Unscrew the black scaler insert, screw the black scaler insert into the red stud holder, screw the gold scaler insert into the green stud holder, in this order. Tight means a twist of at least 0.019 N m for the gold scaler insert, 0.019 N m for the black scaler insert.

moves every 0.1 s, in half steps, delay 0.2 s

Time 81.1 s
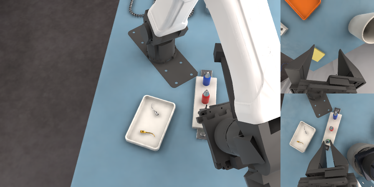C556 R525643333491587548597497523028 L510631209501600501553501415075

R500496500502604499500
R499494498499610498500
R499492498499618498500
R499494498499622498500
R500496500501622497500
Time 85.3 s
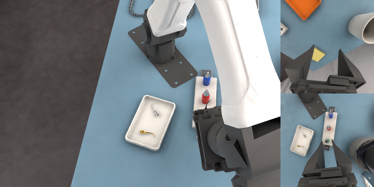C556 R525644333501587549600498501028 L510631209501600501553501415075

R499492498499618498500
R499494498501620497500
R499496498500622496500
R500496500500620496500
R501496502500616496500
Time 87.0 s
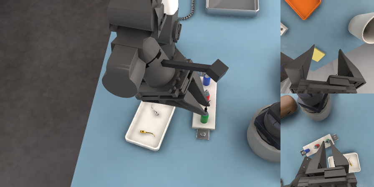C556 R524642333547585478460498408018 L510631209501600501553501415075

hold
R501502502500484500500
R500498500499458498500
R500498500500428500500
R503498501500408500500
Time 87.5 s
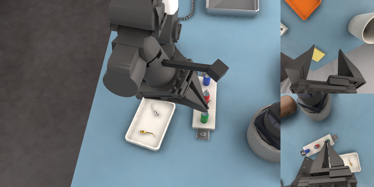C556 R524642333548586479464497407004 L510631209501600501553501415075

R503500501499398503500
R502500499499388503500
R501500497499384503500
R501500497500380500500
R503500497498378501500
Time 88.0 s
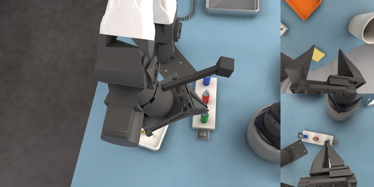C556 R525642333547586518541497409004 L510631209501600501553501415075

R503500497498378501500
R503500497498384501500
R503500497500390500500
R503500497500402500500
R503500497498414501500
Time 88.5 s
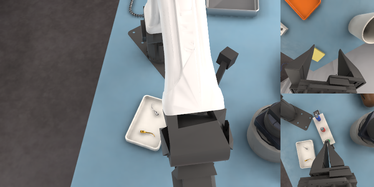C556 R525643333511587549598497482004 L510631209501600501553501415075

R505500496497436499500
R505500496499464498500
R505500497499504498524
R505502497499544498500
R505502496499576498500
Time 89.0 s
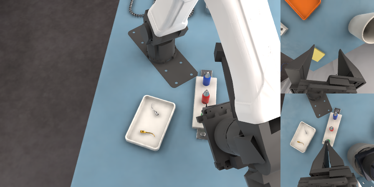C556 R525643333486587547595498532004 L510631209501600501553501415075

R501500497500594500500
R499496498502604499500
R499494498499610498500
R498494496498616496500
R499494498499620498500
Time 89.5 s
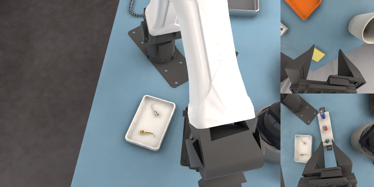C556 R525643332517586547595498468028 L510631209501600501553501415075

R499494498501622497500
R500494500500620496500
R500496500500614496500
R500496500500608496500
R501498502500598496490
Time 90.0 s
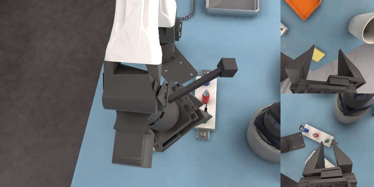C556 R524642332549586512528498404028 L510631209501600501553501415075

R503500505500586496500
R503502505500562496500
hold
R501502502501512497500
hold
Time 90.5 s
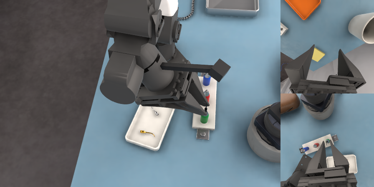C556 R524642333547586479462498408018 L510631209501600501553501415075

hold
hold
R503502501499502498482
hold
hold
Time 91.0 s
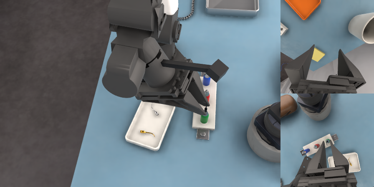C556 R524642333547586478460498408009 L510631208501600501553501415075

hold
R500502500501496497500
R502500499499472498500
R501498497499444498500
R502498499498418501500
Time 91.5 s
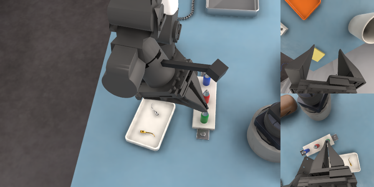C556 R524642333548585480465498406004 L510631209501600501553501415075

R504500500499404503500
R504500498497394503500
R503500497499386503500
R503502497500380500500
R505502497498378501500
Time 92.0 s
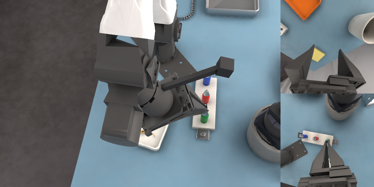C556 R524643333547586518541497409004 L510631209501600501553501415075

R505502497498378501500
R505502497498380501500
R505502497500388500500
R505502497500396500500
R506502499499408498500
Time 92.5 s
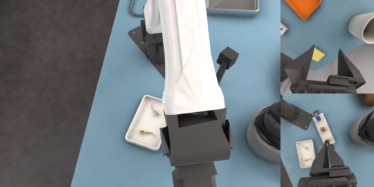C556 R525643333511587548598498482004 L510631209501600501553501415075

R506504499499422498500
R506502499500450500500
R505502497502482499524
R506502499501526497500
R505502497501560497500
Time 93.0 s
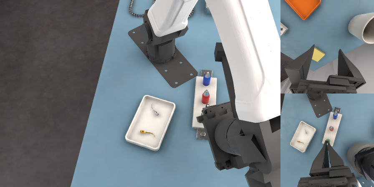C556 R525643333486587547595499532019 L510631209501600501553501415075

R503502497499588498500
R498500496500598500500
R499494498501608497500
R498492496501614497500
R498492496501620497500
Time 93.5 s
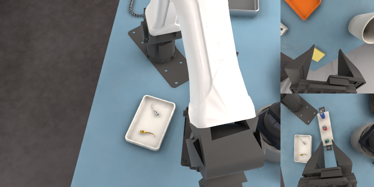C556 R525643332517587547595498469028 L510631209501600501553501415075

R499494498501622497500
R500494500500622496500
R498496501500618496500
R498496501500612496500
R499496503500602496490
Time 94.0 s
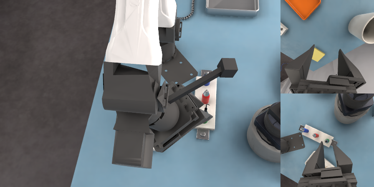C556 R524642332550586508518498402028 L510631209501600501553501415075

R503498505500590496500
R504500505501574497500
R504502505501548497500
hold
R502504504
